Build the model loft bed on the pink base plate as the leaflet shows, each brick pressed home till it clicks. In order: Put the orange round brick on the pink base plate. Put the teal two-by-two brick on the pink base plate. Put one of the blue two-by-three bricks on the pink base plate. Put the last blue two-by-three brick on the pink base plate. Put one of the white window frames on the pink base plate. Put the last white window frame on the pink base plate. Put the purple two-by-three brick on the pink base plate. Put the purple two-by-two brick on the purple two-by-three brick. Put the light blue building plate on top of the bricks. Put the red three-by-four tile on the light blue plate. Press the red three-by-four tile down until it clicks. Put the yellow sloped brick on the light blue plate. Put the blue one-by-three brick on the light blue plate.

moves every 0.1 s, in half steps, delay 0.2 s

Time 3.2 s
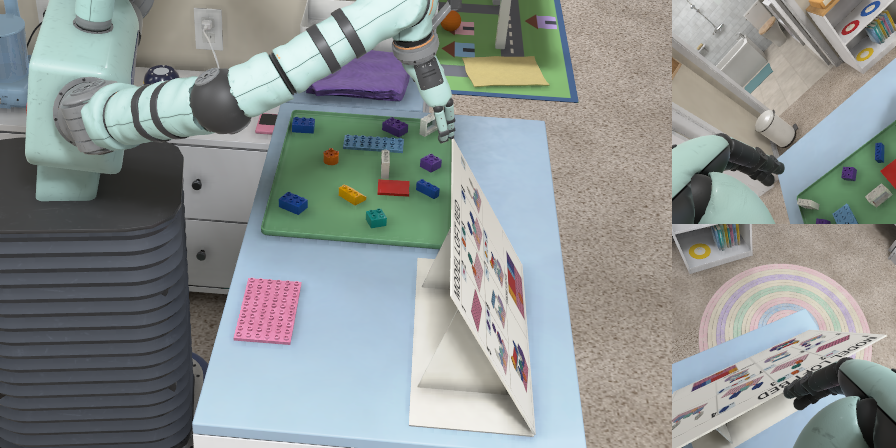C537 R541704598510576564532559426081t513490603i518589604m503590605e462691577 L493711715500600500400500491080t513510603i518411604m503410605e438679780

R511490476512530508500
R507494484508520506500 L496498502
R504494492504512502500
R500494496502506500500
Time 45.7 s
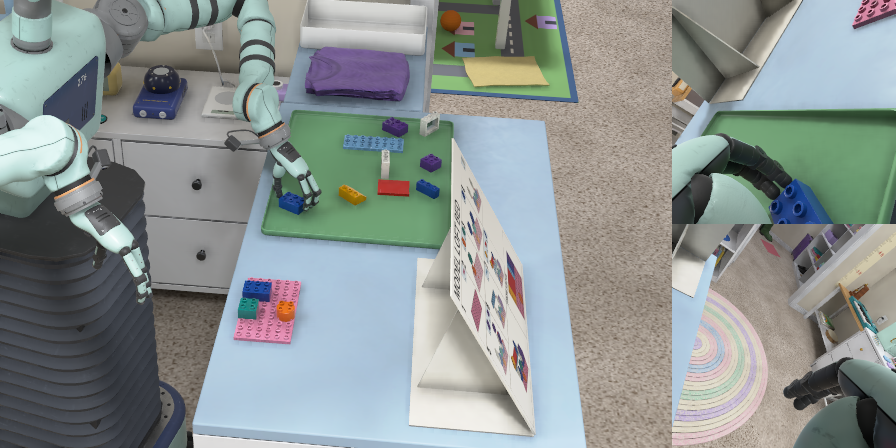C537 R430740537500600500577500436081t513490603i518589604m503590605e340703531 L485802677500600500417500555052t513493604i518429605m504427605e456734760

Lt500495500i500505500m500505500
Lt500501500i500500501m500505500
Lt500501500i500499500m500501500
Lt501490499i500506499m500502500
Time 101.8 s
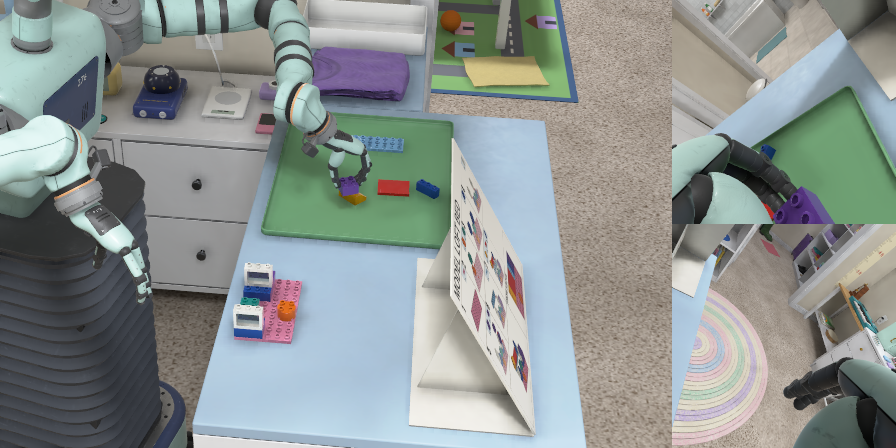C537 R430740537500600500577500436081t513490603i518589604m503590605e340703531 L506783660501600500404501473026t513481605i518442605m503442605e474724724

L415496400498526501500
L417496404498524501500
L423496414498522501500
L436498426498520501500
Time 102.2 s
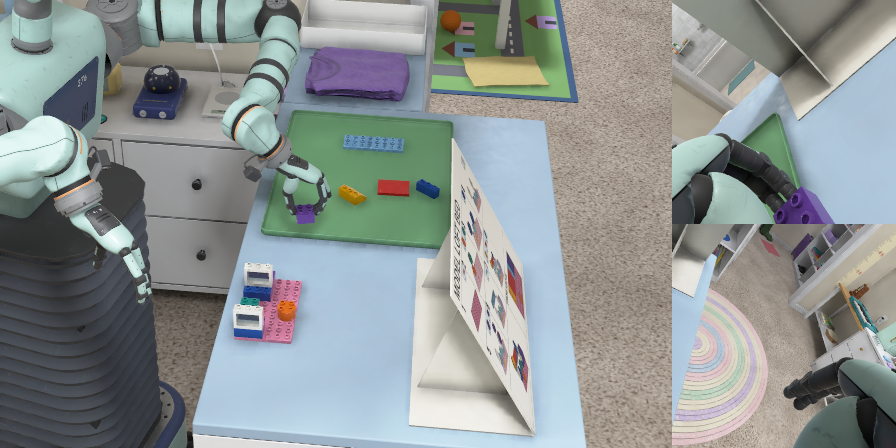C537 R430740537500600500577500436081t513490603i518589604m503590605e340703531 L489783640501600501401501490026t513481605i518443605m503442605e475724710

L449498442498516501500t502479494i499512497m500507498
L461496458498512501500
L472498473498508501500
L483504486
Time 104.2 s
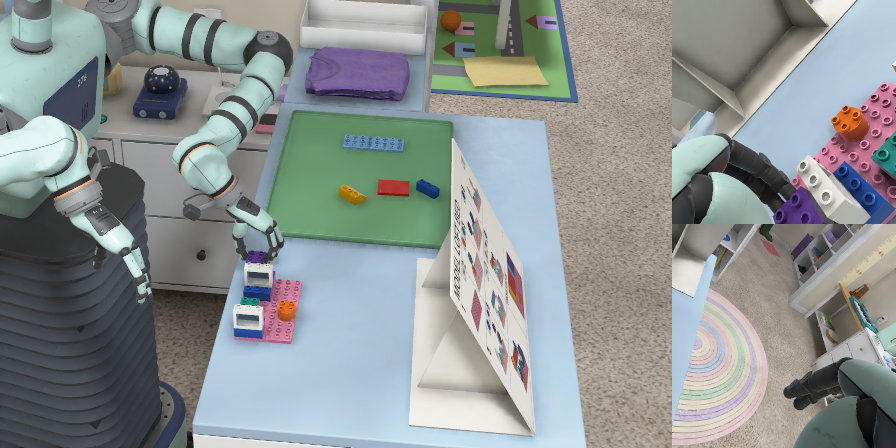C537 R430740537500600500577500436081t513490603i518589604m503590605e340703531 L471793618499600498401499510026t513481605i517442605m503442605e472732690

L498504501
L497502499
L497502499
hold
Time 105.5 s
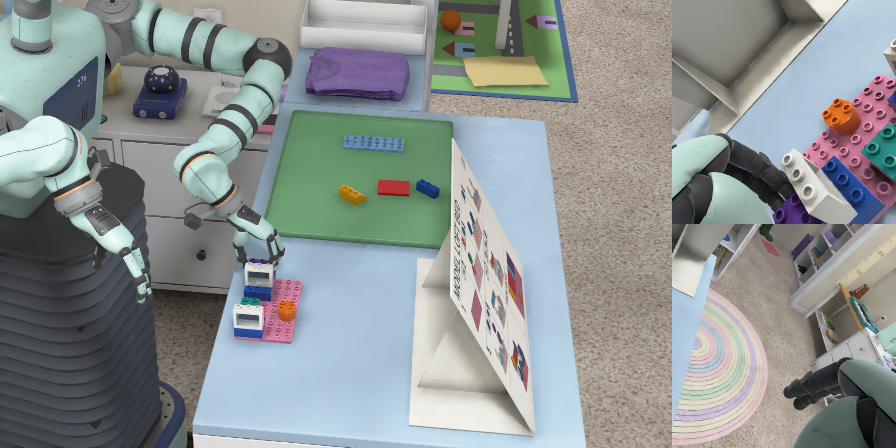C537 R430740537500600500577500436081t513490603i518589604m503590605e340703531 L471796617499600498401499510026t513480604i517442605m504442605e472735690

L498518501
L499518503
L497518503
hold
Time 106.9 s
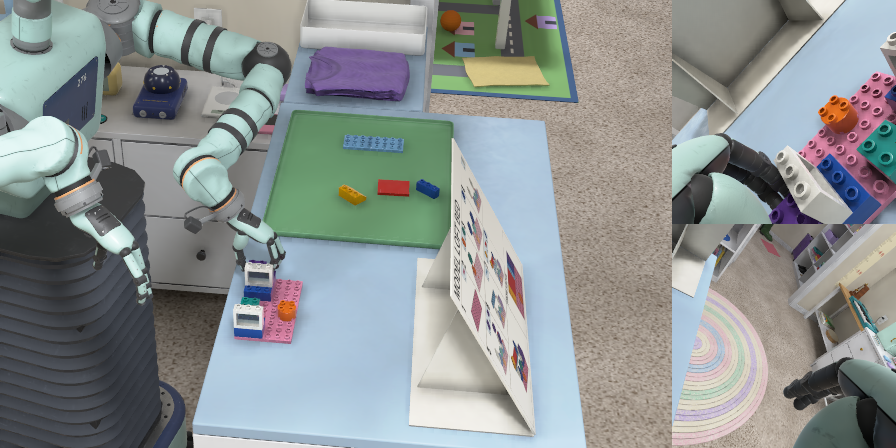C537 R430740537500600500577500436081t513490603i518589604m503590605e340703531 L471797617500600498401500510029t512483604i517441605m504441604e471736690

L499494503t501508500i500491500m500492500
L499482503502500499500t501506500i500493500
L498470501
L498458501502500499500
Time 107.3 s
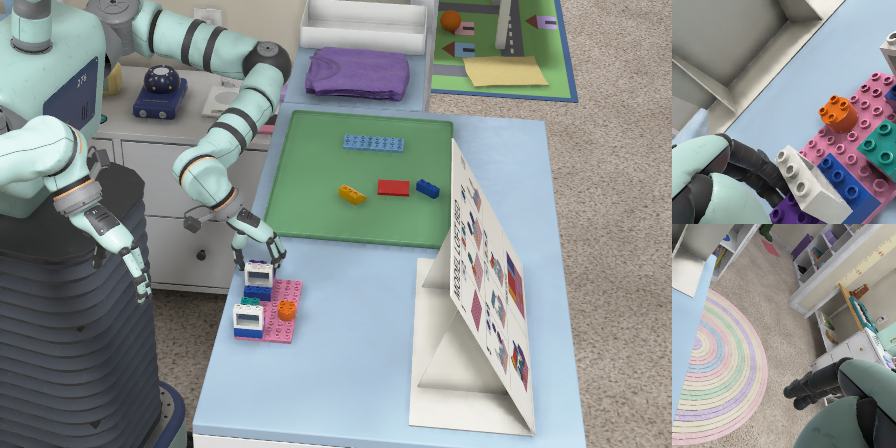C537 R430740537500600500577500436081t513490603i518589604m503590605e340703531 L471797617500600498401500510039t512487604i517436605m504436605e471736690

L498450501502500499500
L497466503m500499501
L499486503
Lt500499500
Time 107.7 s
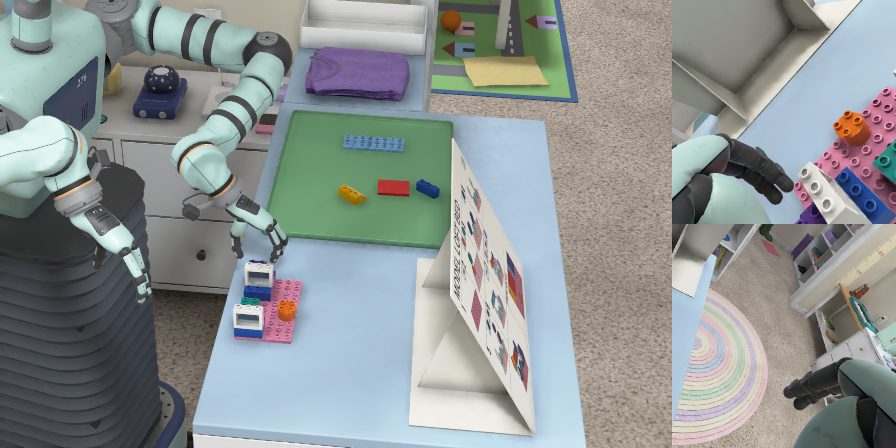C537 R430740537500600500577500436081t513490603i518589604m503590605e340703531 L471788617500600499401501510046t513491604i517432605m504432605e472729689

L499498503
hold
Lt500502501i500496501m500504498
Lt499508501i498490501m500516491
Lt500515500i497484500m500527476
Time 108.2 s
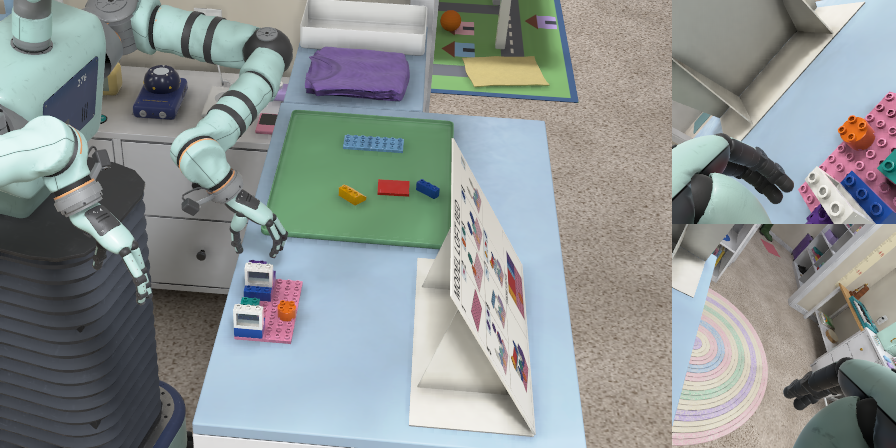C537 R430740537500600500577500436081t513490603i518589604m503590605e340703531 L471787617500600500401500510046t513490604i517432605m504431605e472729689

Lt500517499i496484499m501528466
Lt500514498i498490499m500517468
Li498494498m500507482
Lt500503499i498498499m501502493
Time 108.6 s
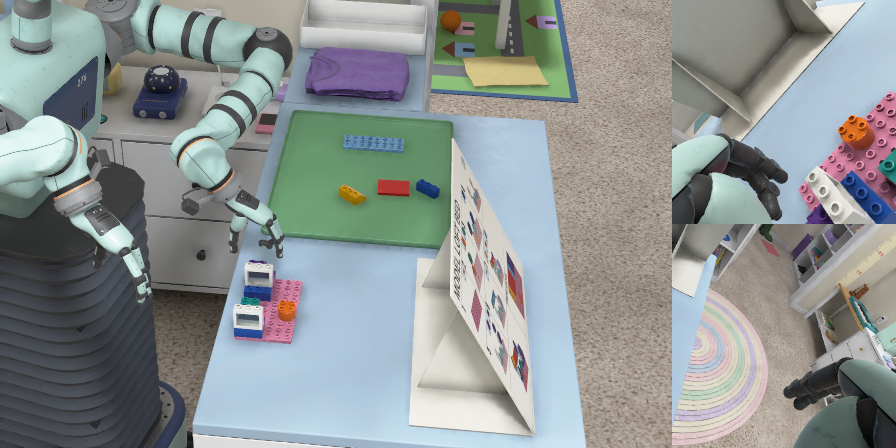C537 R430740537500600500577500436081t513490603i518589604m503590605e340703531 L471787617500600500401500510053t513503605i516417606m505457584e472729689

Lm501500496
L500498504t500498501i499503501
L506498517500496500500t500492501i499507497
L517496536500490500500t500489498i500512491m500500499
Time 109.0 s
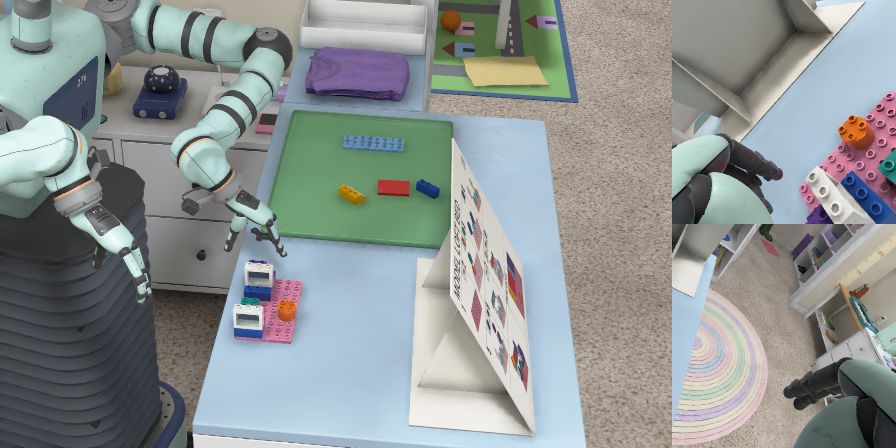C537 R430740537500600500577500436081t513490603i518589604m503590605e340703531 L471787617500600500401500510059t513511603i513414605m505464564e472729689

L533496566498482501500t500488494i500511489
L545498594496474500500i500506490
L553498612496468500500i500503494
L560498622497466499500t497502492i500502496
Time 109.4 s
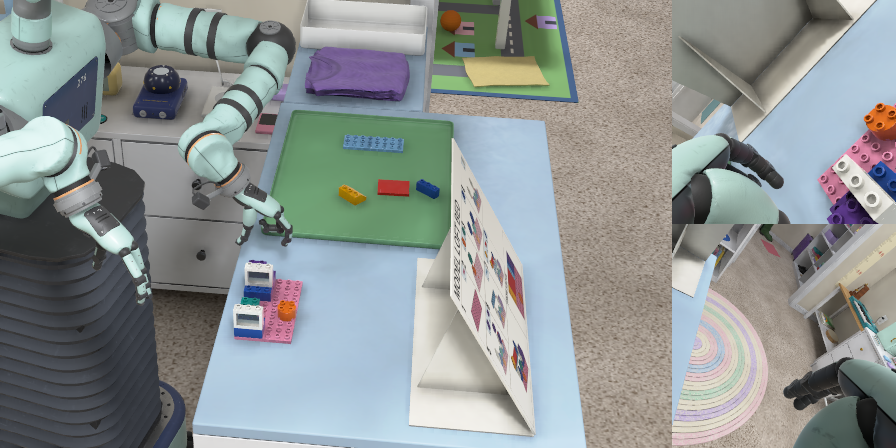C537 R430740537500600500577500436081t513490603i518589604m503590605e340703531 L475787625500600499400500503044t512502602i513427598m505463563e474727696

L562498626497466499500
L561498624497466499500t499501487
L561496624497464499500t500499493
L559498625497464499500t500499500i500502500
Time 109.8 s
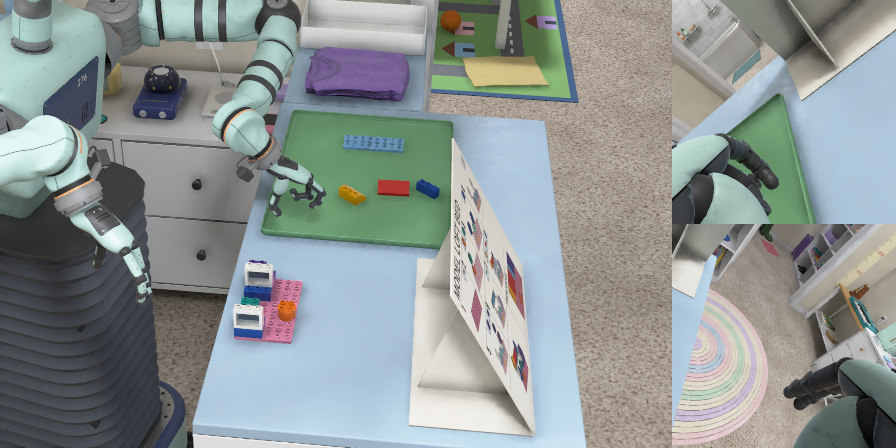C537 R430740537500600500577500436081t513490603i518589604m503590605e340703531 L490788654502600495403500475034t513494597i513430592m505463563e474724725

L561498624497466499500t500497502i500504500m500500498
L561498624497466497500t500499498i500499500m500500499
L561498624498464496500i500498500
L561496624498464496500m500500501
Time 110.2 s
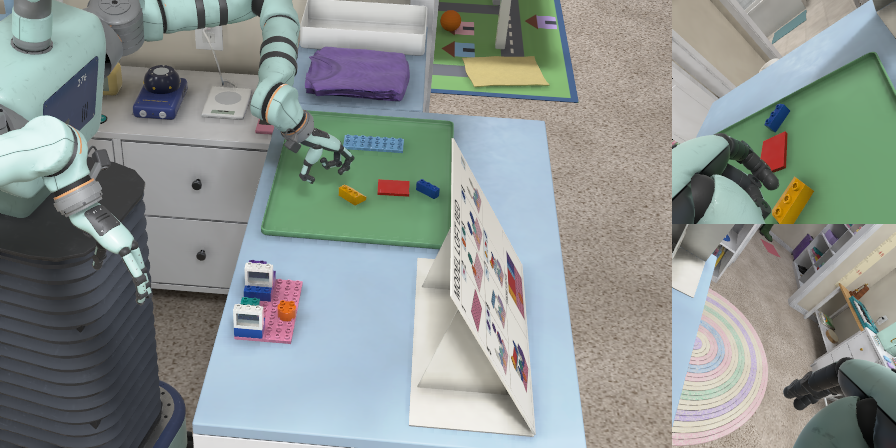C537 R430740537500600500577500436081t513490603i518589604m503590605e340703531 L503787677503600493412500453032t513492595i513432591m505463562e469722740

L560496622498466496500
L558498623498466496500
L560498622498466495500
L559496620498466495500
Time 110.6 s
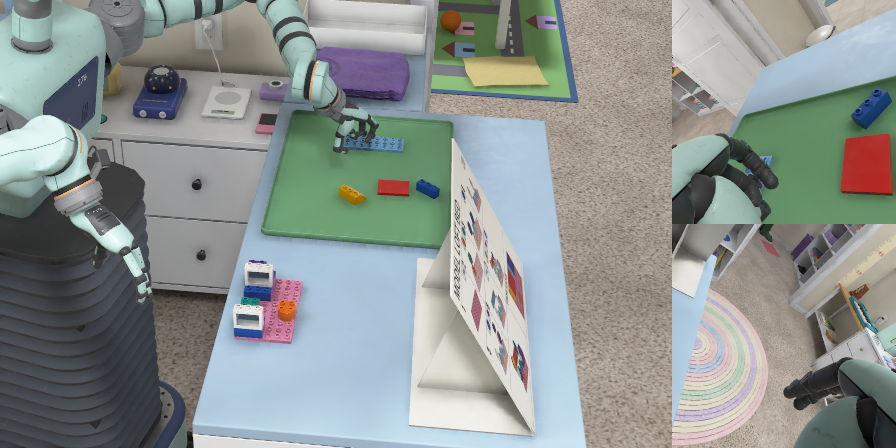C537 R430740537500600500577500436081t513490603i518589604m503590605e340703531 L519788708508599492430500429032t513491591i513430591m505463562e460721756

L559496620498466496500
L557496615498468496500
L551498602499470494500
L545498589500474496500
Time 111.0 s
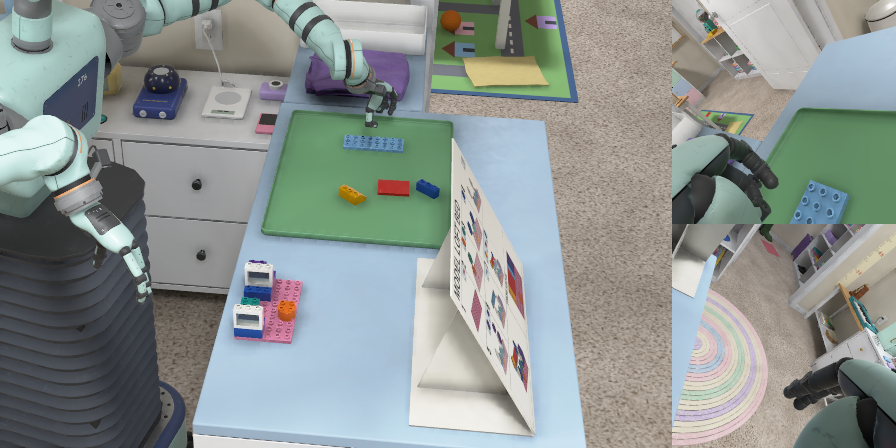C537 R430740537500600500577500436081t513490603i518589604m503590605e340703531 L531787732511599492448499415032t513491591i513430591m505463562e457721759

L535498572500480496500
L527496554500484496500
L518496534501490497500
L509498520501494497500
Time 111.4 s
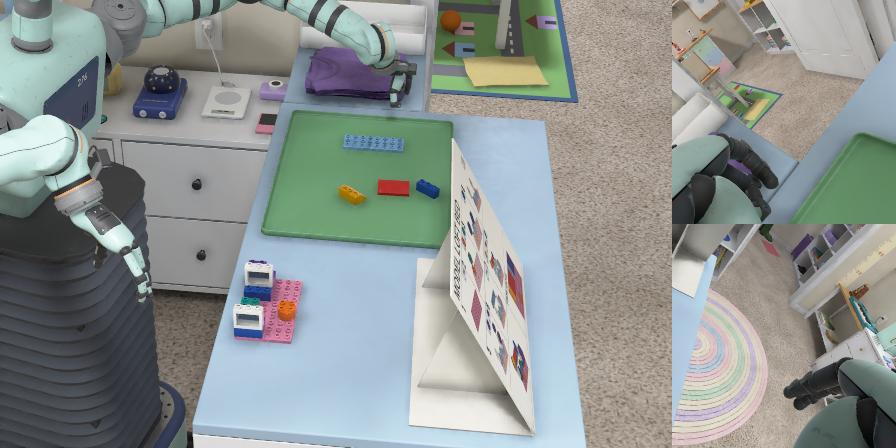C537 R430740537500600500577500436081t513490603i518589604m503590605e340703531 L542788752515599493466499406032t513491591i513430591m505463562e458724758

L503498507
hold
hold
hold
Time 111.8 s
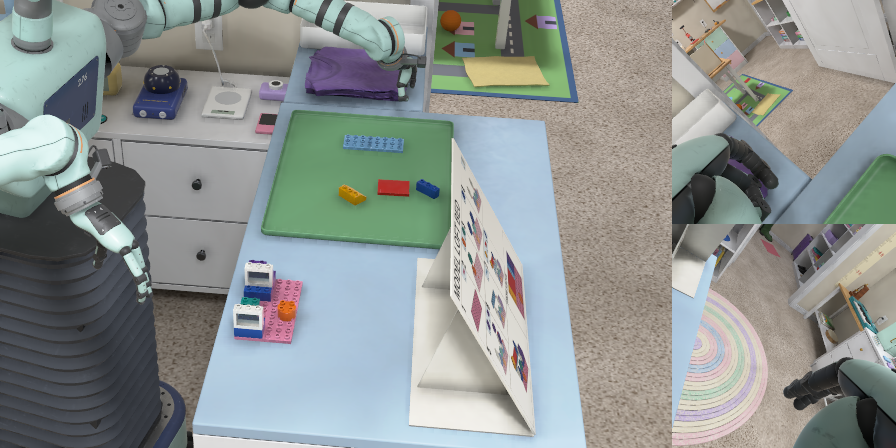C537 R430740537500600500577500436081t513490603i518589604m503590605e340703531 L545788758517598494471500404032t513491591i513430591m505463562e460726757

hold
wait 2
L498496496
hold
hold
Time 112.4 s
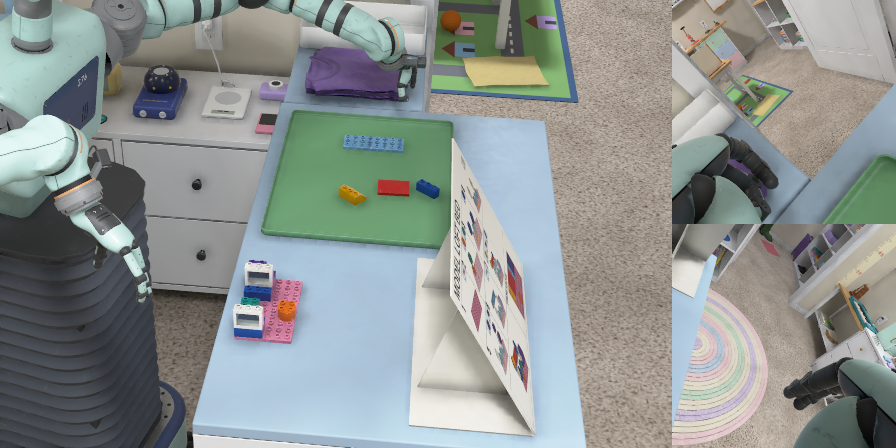C537 R430740537500600500577500436081t513490603i518589604m503590605e340703531 L545788757517598495471500404032t513491591i513430591m505463562e460726756

hold
B501497501
B504488506
B508475514
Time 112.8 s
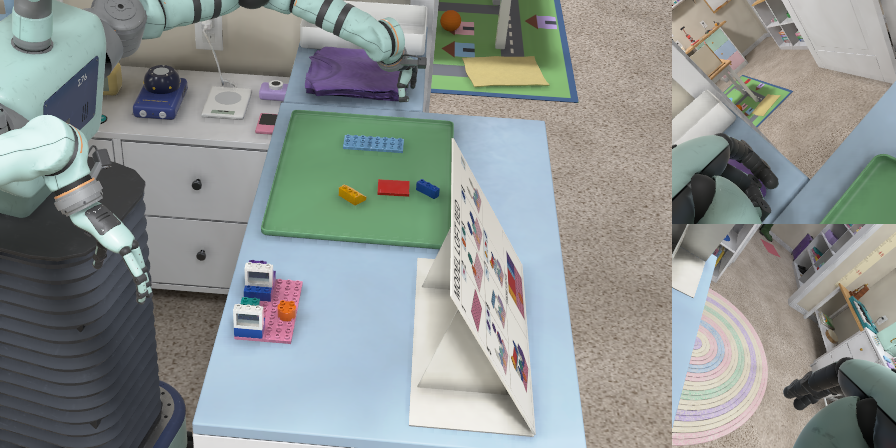C537 R430740537500600500577500436081t513490603i518589604m503590605e340703531 L545788757517598495471500404032t513491591i513430591m505463562e460726756

B511463520
B515454525
B518447529
B519443531
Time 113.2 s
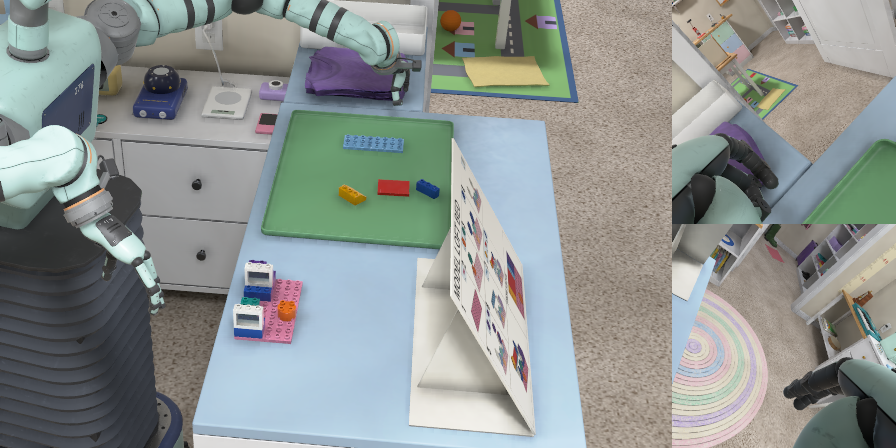C537 R437740525500600500580500441081t513490603i518589604m503590605e347703514 L539788751517598496476500403032t513491591i513430591m505463562e455726745

L499500503 B519443531
B518446530
B516452526
B513460521
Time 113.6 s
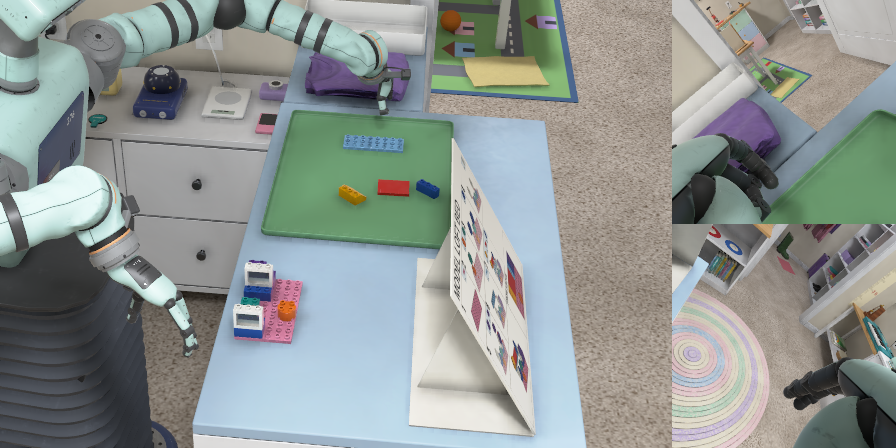C537 R451740506500600500586500449081t513490603i518589604m503590605e363703487 L531787741517598498486500401032t513491591i513430591m505463562e447726728

B509471516
B505484509
hold
hold
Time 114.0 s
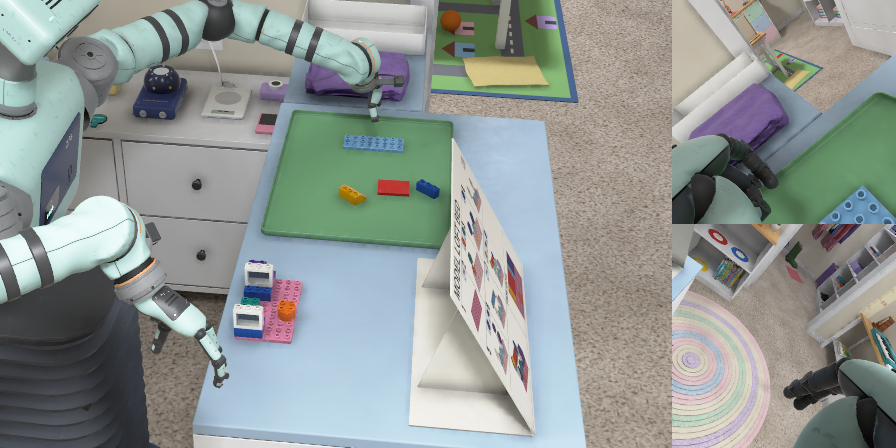C537 R459741497500600501588501453081t513490603i518589604m503590605e370703475 L527787735517598499491500400032t513491591i513430591m505463562e444726719

hold
hold
hold
hold
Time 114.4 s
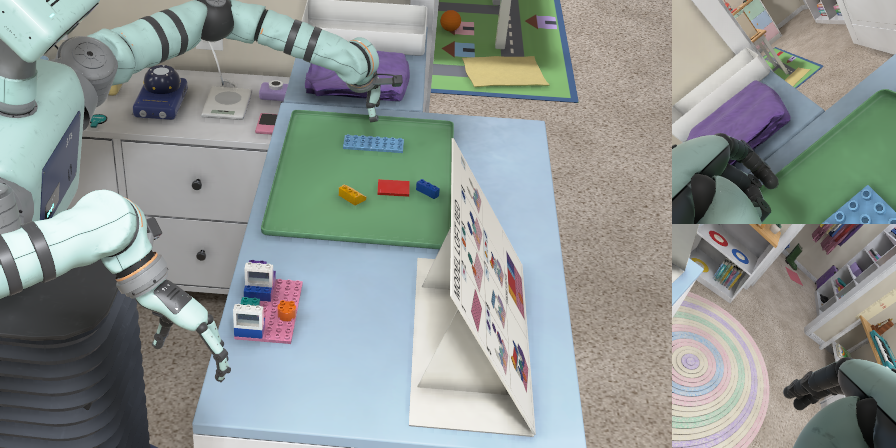C537 R458740498500600500588500453081t513490603i518589604m503590605e371703473 L526788737518598498491500400032t513491591i513430591m505463562e443726718

hold
hold
L497504503
L494514501
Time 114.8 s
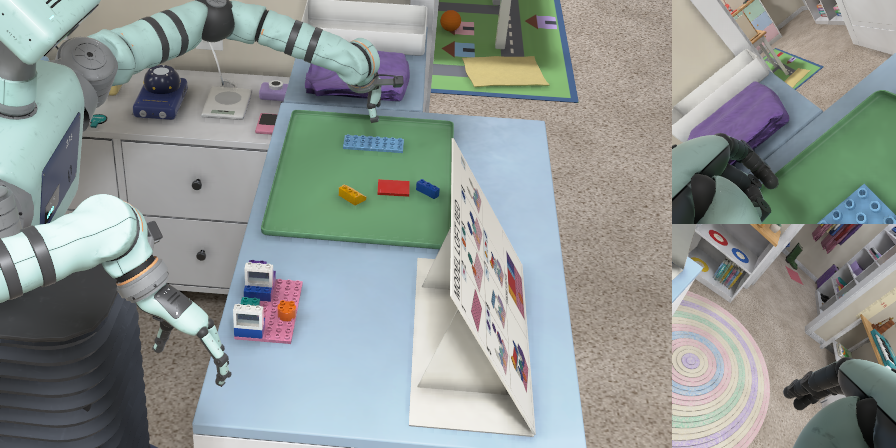C537 R459740497500600500588500453081t513490603i518589604m503590605e371703473 L527788736517598498491500400032t513491591i513430591m505463562e444726718

L496528501
L498540500
L498546498
L498544498
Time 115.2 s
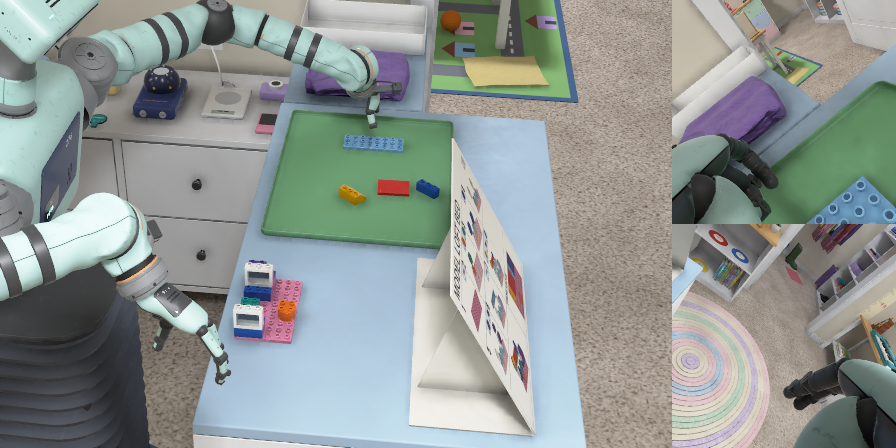C537 R459740498500600500588500453081t513490603i518589604m503590605e371703474 L526793736517598498491500400032t513491591i513430591m505463562e444728718

L498530498
L498516500
L498506500
hold
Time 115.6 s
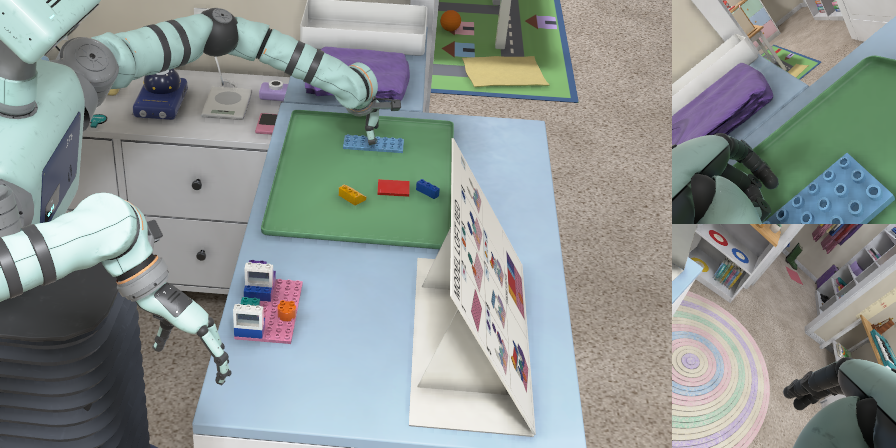C537 R459740498500600500588500453081t513490603i518589604m503590605e371703474 L526802736517598498491500400032t513491591i513430591m505463562e445733716

hold
L496506499
L496516501
L498518500
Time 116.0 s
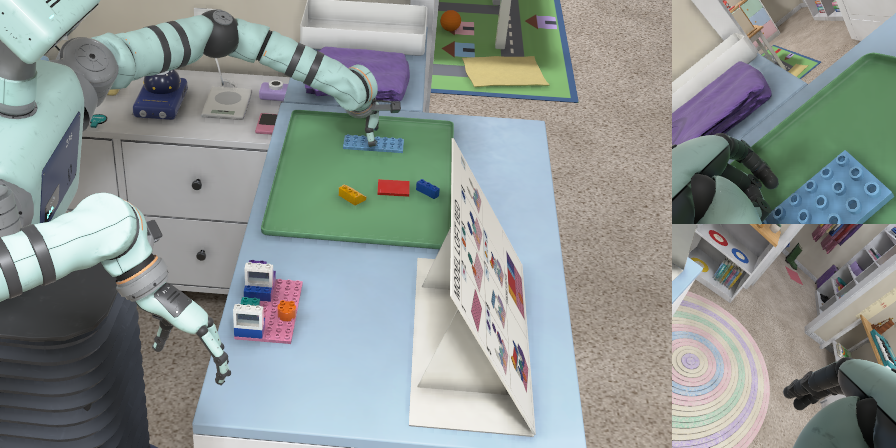C537 R459740498500600500588500453081t513490603i518589604m503590605e371703474 L526803736518598498491500400032t513491591i513430591m505463562e446733716

L498516500
L498508498
hold
L498498500
